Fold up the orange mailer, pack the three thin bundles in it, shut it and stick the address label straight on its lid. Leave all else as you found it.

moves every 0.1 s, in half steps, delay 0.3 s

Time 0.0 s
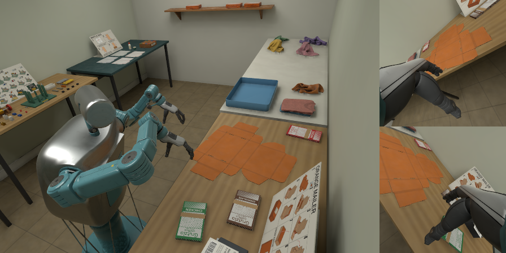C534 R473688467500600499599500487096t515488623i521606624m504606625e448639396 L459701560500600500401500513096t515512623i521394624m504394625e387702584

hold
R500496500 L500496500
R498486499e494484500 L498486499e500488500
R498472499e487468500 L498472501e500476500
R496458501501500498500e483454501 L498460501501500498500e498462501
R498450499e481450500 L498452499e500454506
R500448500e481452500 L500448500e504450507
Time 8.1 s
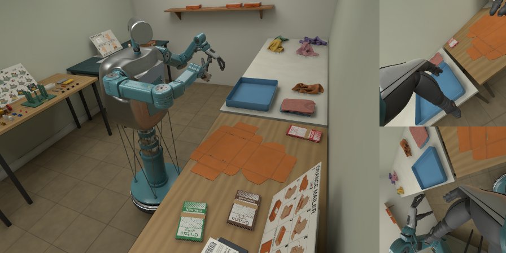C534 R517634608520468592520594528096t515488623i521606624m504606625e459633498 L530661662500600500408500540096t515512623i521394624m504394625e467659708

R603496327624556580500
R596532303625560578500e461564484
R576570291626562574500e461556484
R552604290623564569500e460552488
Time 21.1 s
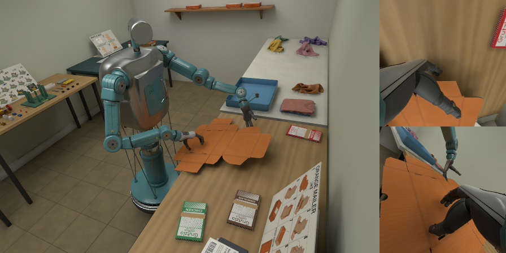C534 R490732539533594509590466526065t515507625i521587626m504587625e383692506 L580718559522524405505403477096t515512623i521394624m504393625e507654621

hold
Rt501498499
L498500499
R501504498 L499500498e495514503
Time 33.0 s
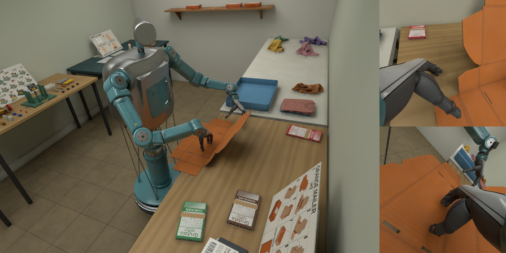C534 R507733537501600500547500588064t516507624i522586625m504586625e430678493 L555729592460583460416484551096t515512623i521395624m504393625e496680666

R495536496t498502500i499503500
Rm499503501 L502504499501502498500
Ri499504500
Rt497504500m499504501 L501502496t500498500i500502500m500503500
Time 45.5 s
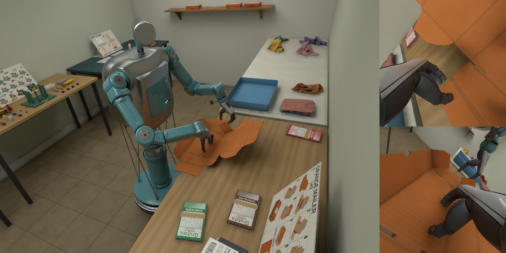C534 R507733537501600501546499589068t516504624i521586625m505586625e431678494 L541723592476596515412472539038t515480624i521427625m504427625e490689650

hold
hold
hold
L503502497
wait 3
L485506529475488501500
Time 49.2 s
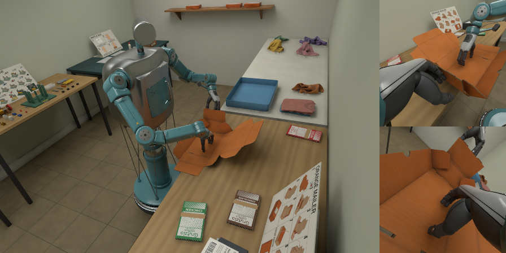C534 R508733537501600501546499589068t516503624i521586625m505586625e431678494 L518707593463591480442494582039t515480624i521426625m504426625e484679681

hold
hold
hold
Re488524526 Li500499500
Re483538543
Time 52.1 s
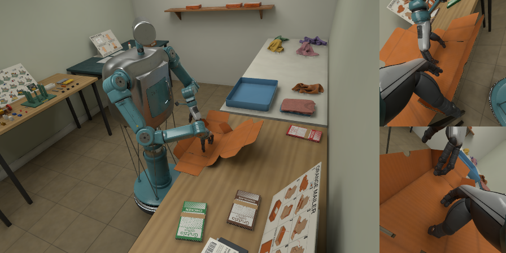C534 R508733537501600501546499589068t516503624i521586625m505586625e429687508 L491726575490599514443483581096t515512623i522394624m504394625e486689659

R494534494 L551500472527500521500
R494522494e494502492 L531512480520500517500t499495502
R492502493499500504500e494496479 L512522489512500510500
R489458495499498502500e496490472 L501524498t501492503
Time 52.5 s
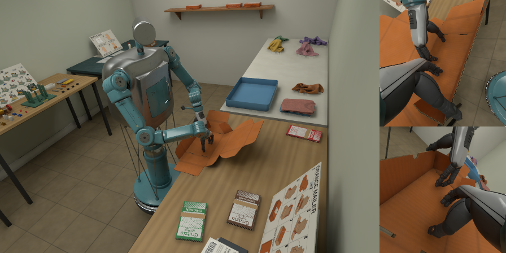C534 R507733537501600501546499589068t516504624i521586625m505586625e429687508 L500728570478592532447462575096t514516621i522394624m504394625e493687646

R489412496t500501500 Lt503489504m500495500
R487388488501502502500 Lt502489504m500492500
R488412484503504503500t500499500 L496520507t502489504m501491500
R495456488501504502500 Lt501490503m501490500
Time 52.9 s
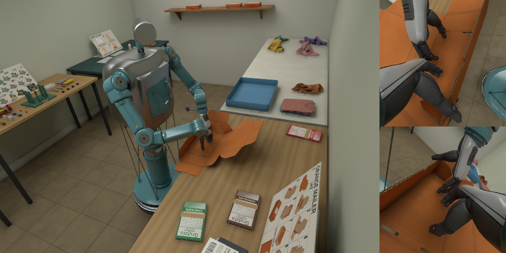C534 R505721536501600501545499589065t515507624i521587625m504587626e428685502 L501728569477592533447460575096t515516622i521395624m504399625e494687642

Lt501489503m501489500
Lt501487504m501489500
R502502499 L502502499500500500500m501489500
Lt501485505m501488499
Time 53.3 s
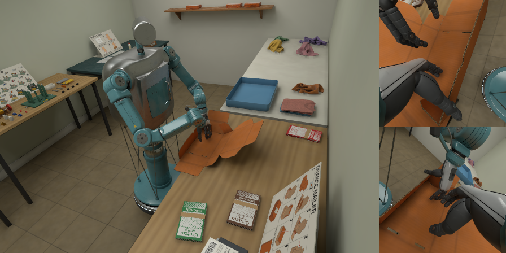C534 R504712535499600501547499588066t515507624i521587625m504587626e428683499 L501728569477592533447460575096t515517621i521394624m504398625e494687643

Lt500488504
hold
Lt499495501
Lt499496501m500497500
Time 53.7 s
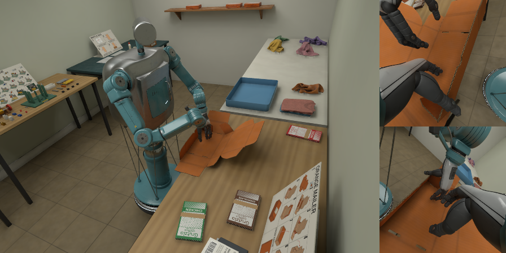C534 R504712535499600501547499588066t515507624i521587625m504587626e429683499 L501727569478592532447461575096t516507625i521394624m504390625e494687643

Lt499499500m500498500
R499494496 L496516505505500506500t499500500m500498500
R499488489502504501500 L493528508508502509500t499501500m500499500
R492488458508522507500 L492530512t499502500m500499500
R482494421515544513500 Lt499501500
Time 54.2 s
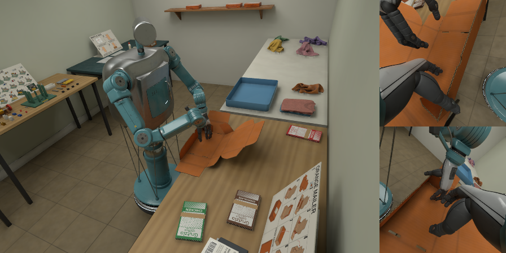C534 R504711534499600501547499588066t515507624i521587625m504587626e429683499 L501727568478592532447461575096t516507625i521394624m504391625e494687643

R474500400519556514500 Lt499500500m501499501
R473504396521560515500 Lt499501500m501500502
R473506396521560515500
R474508394520560517500 Lt499500500m502500502
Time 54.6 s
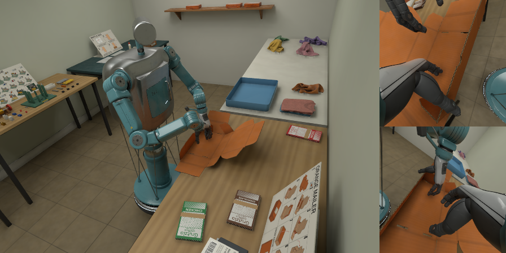C534 R500710521494599512569496572066t515507624i521587625m504587626e421683494 L501728568479593531447462576096t515511624i521394624m503392624e494687643

R479516397522558517500 L492526512512500510500m502501503
R489526400524556516500
R514550414532548512500 Lt499500500m501501503
R538572430539540508500 Lm501501503
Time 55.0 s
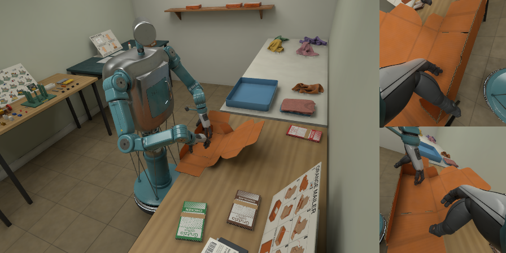C534 R494711499492595531594497535066t515506624i521587625m504587626e409683489 L501728568479593531447463576096t515512623i521394624m504392624e494687643

R548576454538528505500 Lm501502503
R542564471529518502500
R537554480523514501500 L491526514
R535548481520512502500
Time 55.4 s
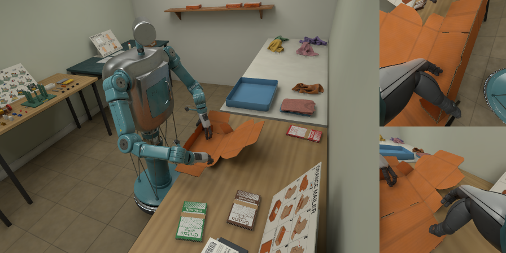C534 R501725485498581559600499504066t515506624i521587625m504587626e415682490 L501728568479593530446463576096t515512623i521394624m504393625e494687643

R524532489512508502500
Lt499499500m501502502
hold
Rm499502500 Lm501502502
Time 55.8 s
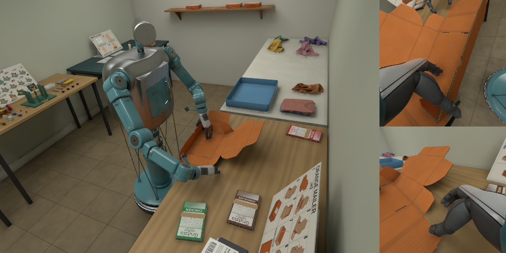C534 R507732482502573569600500497066t515506624i521587625m504586626e429676490 L502728568479593530446463576096t515512623i521394624m504393625e494687643

hold
R503504505502500501500t500504500i500496500m499497500
R512504529506498500500t500509500i500490500m500492500 Lm501503502
R517504555510496501500t500503500i500495500m500495500
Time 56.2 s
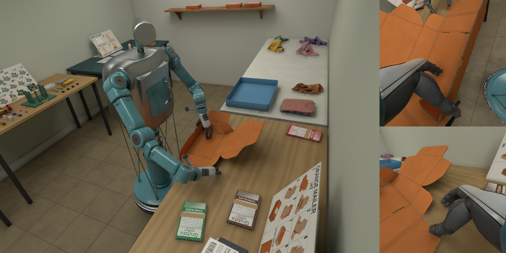C534 R507732482503573568600499496065t515506624i521587625m504586625e429676490 L501728568479593530446463576096t515512623i521394624m504393625e494687643

R497502566t501510500i500494500 Lt500499500
R471494560t501522497i500487499m500494499
R463478553496508501500t503534492i500479496m500489497 Lt500498500
R472462552489516501500t502530492i500480496
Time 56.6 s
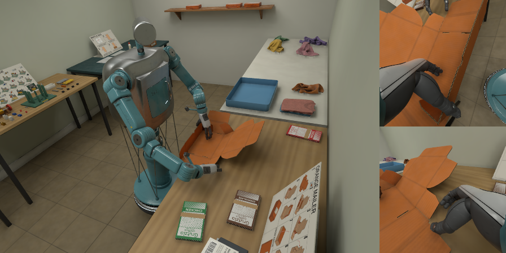C534 R508732491502570572600500498053t515512624i521580625m504580625e427681494 L502728568479593530446463576096t515512623i521394624m504393625e494687643

R484462560487530500500t499489502i501504501m500499501 Lt500498501
R499468571490544499500t497478505i501511503e424544571 Lt500498501
R511480579494554494500t495476505i502512503e437542596 Lt500497501
R522496578493560489500t495483502i502509502e448534603 Lt500495501
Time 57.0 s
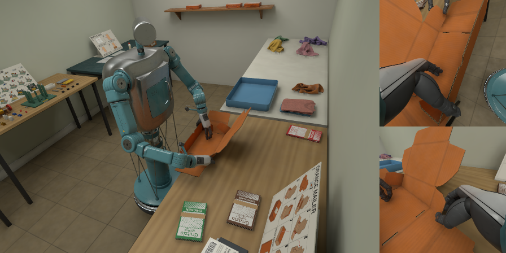C534 R501727502509575565599500485016t519537621i520565623m504571623e407691501 L502728568479593531446463576096t515511623i521394624m504394625e494687643

R533510577494554486500t496491500e466524596
R541524571494542486500t496497499i503503500e491516591
R542530553495526490500t500506499e511506560 Lt499497500m503501502
R538532533t502508499i501499499e519500518 Lt499498500
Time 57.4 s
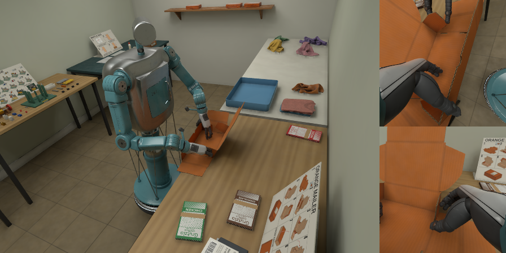C534 R507725518542576549582491444051t514511625i521579626m504574625e396698521 L502728569479593531446463576096t516509623i521394624m503395625e494687643

R523522515t502508500i500498500e514498490 Lm503501502
R504506501i499498500e498500479 Lt499498500m503500502
R481484488500496500500i499497500e479496458 Lm504500502
R462462474501492502500e464490439 Lm504499502
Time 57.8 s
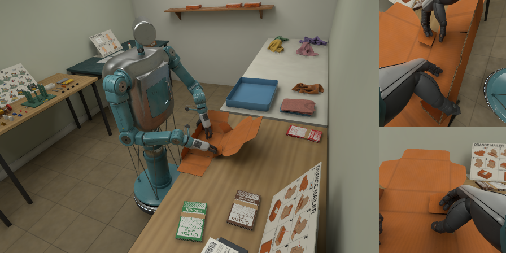C534 R513730524548576544577488438044t515517624i523578626m504573625e399699527 L502728568479593531446463575096t516508623i521394624m503395625e494687643

R454460451500476508500e468476400 Lt498499500
R457470428495456515500i499499500e484454353
R458482412492446519500e500432337 Lm504499502
R453492406491446522500e505422359
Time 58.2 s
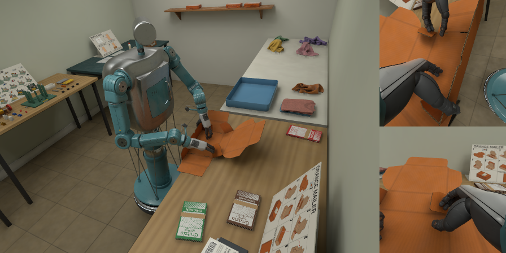C534 R506724518542577548582490444041t515519625i522575626m504574625e393697514 L502728569479593531446463575096t516507623i521394624m504395625e494687643

R432506427488476519500e468446421 Lm504498502
R405522463483518514500e410480493 Lm504497502
R389530500479542500500e368508556
R391524521475548486500
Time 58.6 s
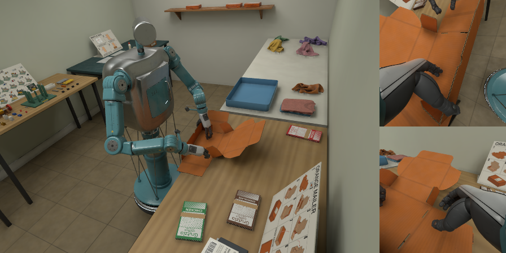C534 R491723500516586549595500470040t515519625i521574626m504574625e391684488 L502728568479593531446463575096t516508623i521394624m504396626e494687643

R404518540477542474500 Lm504496501
R420510557482534463500 Lt499499501
R458506556493522467500
R514506538508508481500
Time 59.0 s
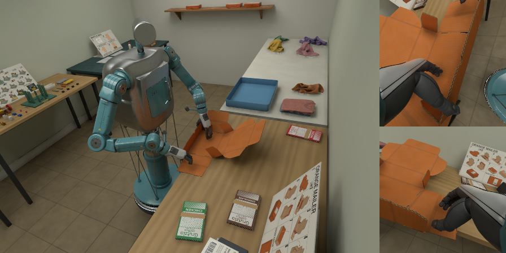C534 R470728505539588527580482443040t515519625i521574626m504574625e362686508 L502728569479593531446463575096t515508623i521394624m504395626e494687643

R560510510522500503500 Lm504496501
R577512486533498523500
R577510486534496525500 Lt499499500m504496500
R575508500532490512500
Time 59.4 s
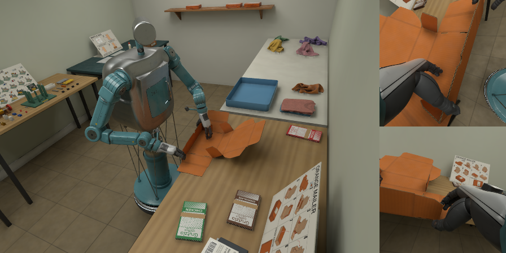C534 R475729512547582532575481436040t515519625i521574626m504574625e359688523 L502728569479593531445463575096t515509623i521394624m504395626e494687643

R570506524527478500500
R562504544523460492500t502501500
R547504558517450491500 Lm504496501
R533502564512450493500 Lt500499500m504496501
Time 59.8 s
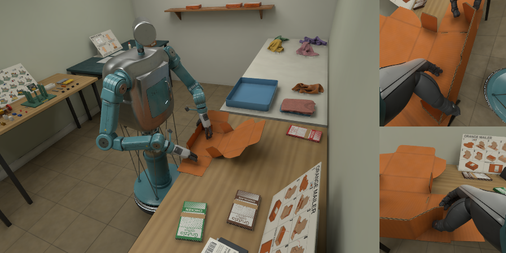C534 R488730513537577551581500442041t514519625i521574626m504574625e377692508 L502728569479593531446463575096t515509623i521394624m504394625e494687644

R514500571507460498500t503501500
R492500573502474499500
R482500559 Lt499499500
R489500530500496500500 Lm504495501
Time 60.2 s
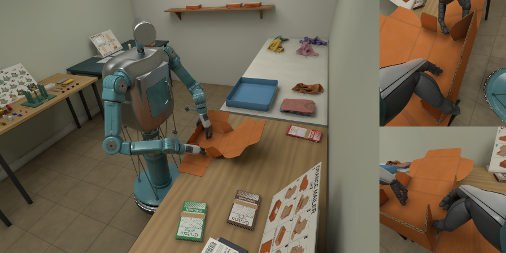C534 R494730527520571568596500472039t514520624i521574626m504574625e390688495 L502728569479593531446463575096t516508623i521394624m504394625e494687643

Rt501499500
Rt501498500 Lt499498500m503495501
Rt501497500 Lm503494501
hold
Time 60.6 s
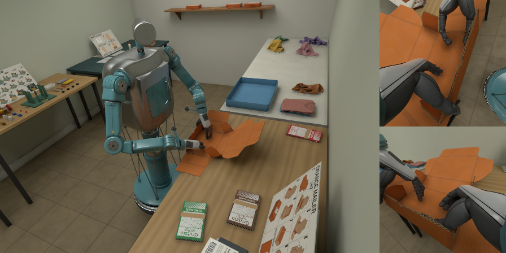C534 R492730535516571569598500478038t515522624i521574626m504574625e389689497 L502728569479593531446463575096t516509623i521394624m505395625e494687644

Rt501496500 Lm502494501
Rt501496500 Lt499498501
Rt501496500 Lm502493501
Rt501495500
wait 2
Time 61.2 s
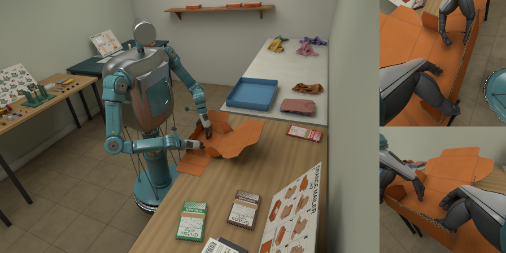C534 R492730535516571569598500478038t516521624i521574626m504574625e389689497 L501728569479593531446463575096t516509623i521394624m505395625e494687644

R499498496502510501500t500488500i500506499m500506500 Lm502492501
R501492490502524501500t501480500i500511500m500511500 Lt499497500
R503488484502532499500t501473499i500516500m500516500
R503486482502536499500t502468497i500518500m500518500 Lm502491500
R503484482502538499500t502470495i500518500m500518500 Lm501491499
R503482482504538499500t503470491i500513499m500516500 Lt499498501m501490499
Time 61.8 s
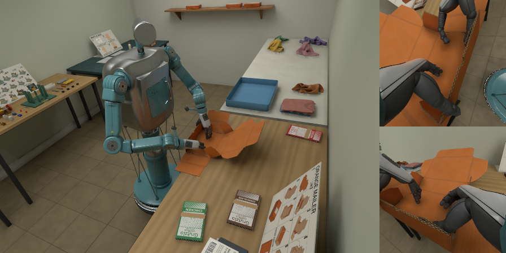C534 R493728533528570566593499462067t515505625i521587626m504587625e385691502 L501728569479593531446463576096t516509623i521394624m505395626e494687644

R505474478509530497500t503477491i500508499
R505460476515520492500t503481491i500503499 Lm500489499
R508452475521508487500
R510450474526498483500t501492495 Lm499489499
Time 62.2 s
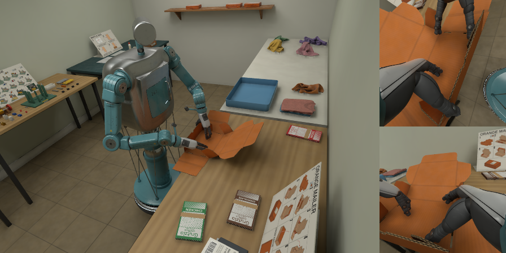C534 R494724529542567561582500443096t516484621i521601626m504604625e381695514 L501728569479593531447463576096t516511622i521394624m505395626e494687644

R516454476527492481500t500501501 Lm499489499
R523464478529488482500t498513507
R530476484528488483500t498515508i500501500 Lm499488498
R536486486528488483500t498512505e539480449
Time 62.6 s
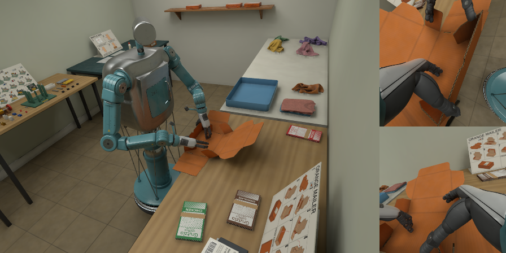C534 R496713525549550571582500443096t518472615i521605624m504606625e380692506 L501728569479593531447462576096t515510623i521394624m505395626e494687644

R540494487529488486500e545504495 Lm499487498
R543498488529490486500 Lt501497500
R544502493531490487500
R544508494533490489500 Lm499487499
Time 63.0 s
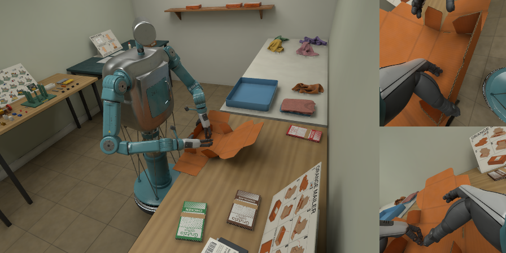C534 R503708522547529583587501451096t515487623i521606624m504606625e388689496 L501728569479592531447462576096t515510623i521394624m504395625e494687644

R535522494530492503500
R526538496525496520500 Lm499486499
R513544498519500527500
R502538501512502522500 Lm499485498
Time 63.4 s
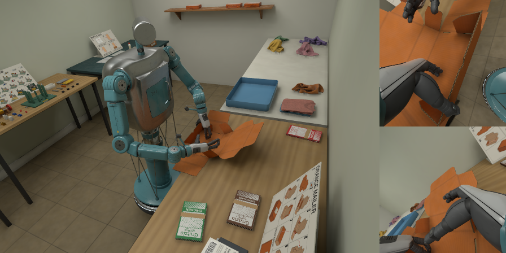C534 R511710521541505591590509458096t515488623i521606624m504606625e400693504 L501728569479593531447462576096t516508623i521394624m504395625e494687643

R490522505
R478506510499500498500 Lm499484498
R471500514496500493500m499500500
R466500515497500491500
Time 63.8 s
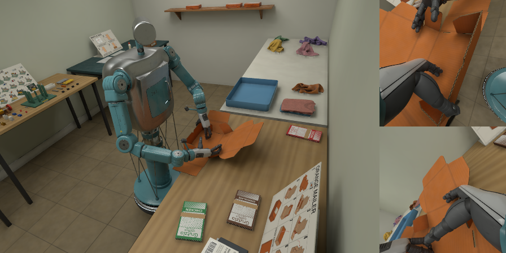C534 R511716522541503591588523459096t515488623i521606624m505606625e402693503 L501728569479593531447462576096t516508623i521394624m504395625e494687643

R466502517498500493500 Lm499483498
R466504517m497499500
R466506517500500500500m496499501
R466510517e465500506 Lm499483497
